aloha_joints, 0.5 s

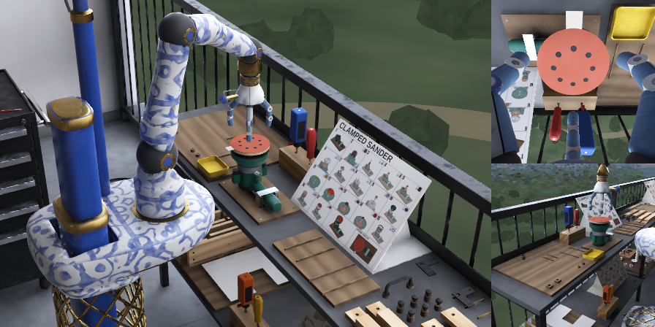R joints -9 9 11 113 -1 58 -39, 418 130 231, 0 1 -100, 50 87 1, 115, tips 0 -66 147, 57 33 147, -57 33 147. Torso joints 516. Base. Camera -596 -1667 1298, 42 76 -50, 87 -49 0
[-0.159, 0.153, 0.199, 1.981, -0.023, 1.008, -0.680, 0.81, 0.000, -0.066, 0.147, 0.057, 0.033, 0.147, -0.057, 0.033, 0.147, 0.516, 0.000, 0.000, 0.000]

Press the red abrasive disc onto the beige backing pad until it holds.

[-0.172, -0.042, 0.218, 2.039, 0.018, 1.143, -0.666, 1.00, 0.000, -0.082, 0.147, 0.070, 0.041, 0.146, -0.071, 0.041, 0.146, 0.515, 0.000, 0.000, 0.000]
